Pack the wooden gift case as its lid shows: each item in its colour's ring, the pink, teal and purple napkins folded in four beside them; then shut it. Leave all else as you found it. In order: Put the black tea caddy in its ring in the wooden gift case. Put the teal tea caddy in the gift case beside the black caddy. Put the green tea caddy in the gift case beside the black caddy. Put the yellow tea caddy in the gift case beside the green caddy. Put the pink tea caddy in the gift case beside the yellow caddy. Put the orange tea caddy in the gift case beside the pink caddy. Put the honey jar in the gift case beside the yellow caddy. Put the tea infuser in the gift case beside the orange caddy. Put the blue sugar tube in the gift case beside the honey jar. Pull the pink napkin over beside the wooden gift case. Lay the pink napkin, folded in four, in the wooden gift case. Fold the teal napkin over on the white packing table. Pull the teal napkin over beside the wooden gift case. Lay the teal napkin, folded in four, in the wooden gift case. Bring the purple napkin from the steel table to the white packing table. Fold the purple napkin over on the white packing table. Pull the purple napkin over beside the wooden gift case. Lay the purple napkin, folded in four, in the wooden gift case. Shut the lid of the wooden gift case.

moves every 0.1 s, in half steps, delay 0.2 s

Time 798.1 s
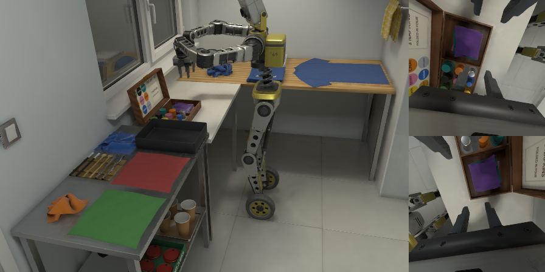C529 R465675787497599490403500526036e510621850 L458675760503599510597500474036e491629691

R509500514500502500500 L484490499502486500503
R512498518502504500500 L478488501504482499500
R515498521 L473486500506480499503
R518498527502504498500 L471484498506476501500
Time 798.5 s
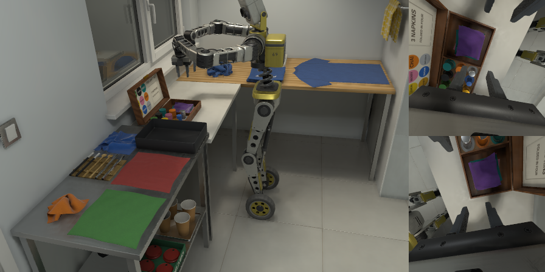C529 R467675789497599490404500527039e511621854 L455673760502599512599500483045e491628692

R521498530502504498504 L467482499506472501503
R523498532502504500500 L465482499506470501500
R526498535502504500500 L463484500508470500503
R527498537502504500500e517492541 L461484500508470500500
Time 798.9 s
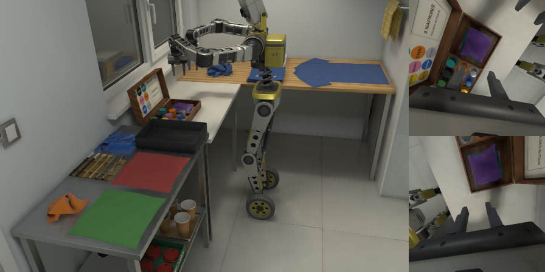C529 R471674795497600492405500530043e513621861 L448669759500599517600500503051e490628693

R527498539502506498503e519490541 L461484500506470501503
R530500543502506498500e521490542 L463486500507470503500
R530498543502504498500e521498542 L463490500507470503503
R532496542502506498500e523498542 L465492499507472503500
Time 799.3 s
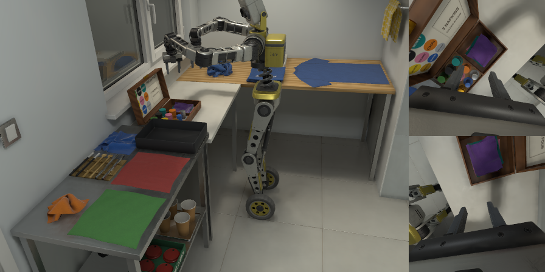C529 R477674804497600493406500534046e517619871 L439666759495597522597499526057e489627695

R532498544502506500500 L466494501505474505503
R533498546504506499500 L467498501505474505500
R533498546503506497504 L468500503507474503500
R533498546502506498500 L464502502507472503500e496494509
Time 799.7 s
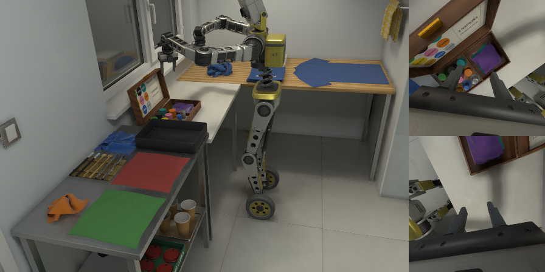C529 R484673814497600494407500538046e523618880 L432664759487596524589500546063e488627696

R530498545502506498500 L462502504505472505505
R530498545503506497500 L462500504506470507500
R532498542504504499503 L460502503505470505500
R530498543502504500500 L460502503505470505500
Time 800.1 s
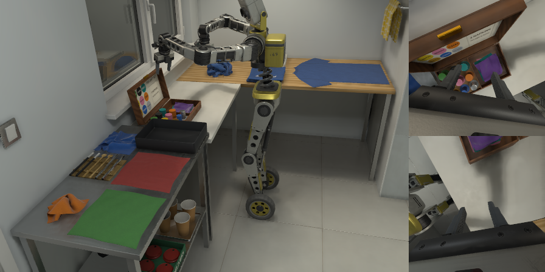C529 R491673824499600496409500542050e530619889 L424664760479594525577500564068e487626698

R527498541502506498500 L460502505506470507504
R527498537502506498500e535494527 L460500505506470507500
R526498535502504500500 L462502502504470507503
R524500534502504500500 L464502504504472507500
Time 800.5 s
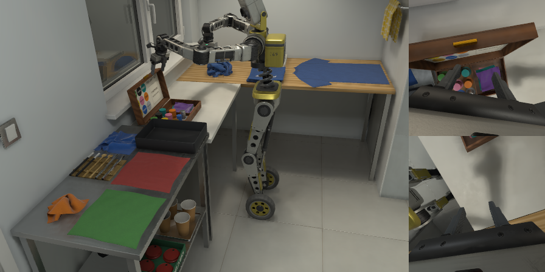C529 R497673833499600498411500546053e538618896 L415665761469592523560500580072e485626702

R521500530502504498504 L466502503504474507500
R518500527 L468502503503478505500
R517498523502502500500 L472502502501480506505
R514498519502504500500 L476500503501482506500
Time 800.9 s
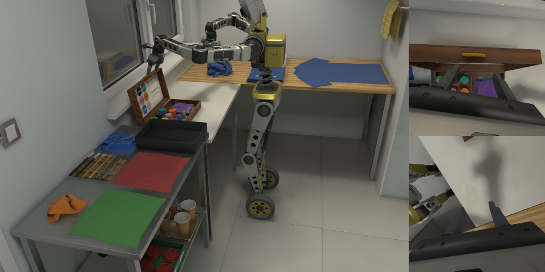C529 R502672840500600499412500548057e545619901 L407665762461590518542500591075e484626707

R510500516502502500503 L480500502501486504500
R506500511 L486500503500490502500
R506500507500502498500 L492502500500494502500
hold
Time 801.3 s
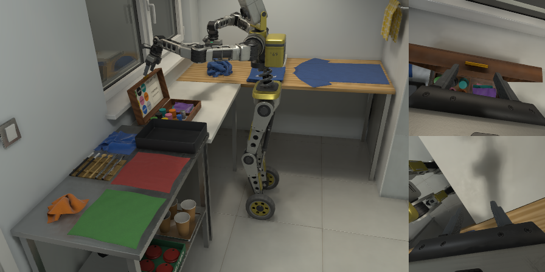C529 R505672845500600500413500549060e548619903 L402665762456589514530500595080e482626711

R500500500500500500500 L500500500500500500503
hold
hold
hold
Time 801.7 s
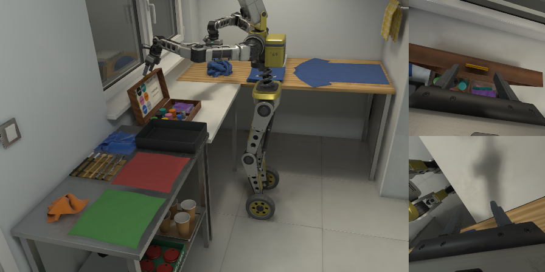C529 R506672845500600500413500550060e549619903 L401666762455588513529500596083e482626711

hold
L498504500500500500496
L494508501
L490516502500500500495
L491520504500500500494
L488520503
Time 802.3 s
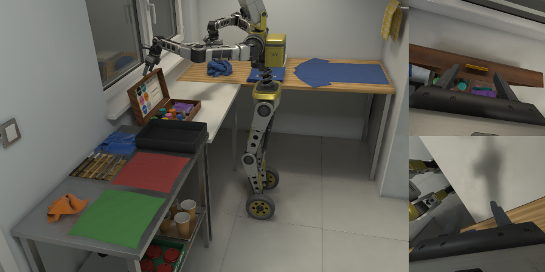C529 R506672845500600500413500550060e549619903 L400667762455588513529500596076e482627712

L488518503500498500497
L491516504
L494512501
hold
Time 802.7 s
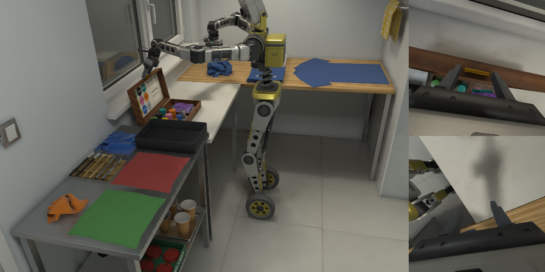C529 R506672845500600500413500550060e549619903 L398671763455588513528500596070e481629715

hold
L500500502500500500494
hold
L500500500500500500494
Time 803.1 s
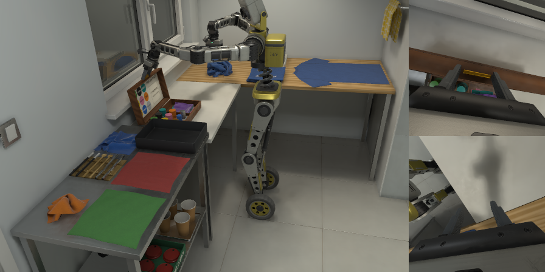C529 R506672845500600500413500550060e549619903 L397672763455588513528500596064e481630715

hold
L500500500500500500496
hold
L500500500500500500494
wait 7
L504498499e503492493
L509498496500502502500
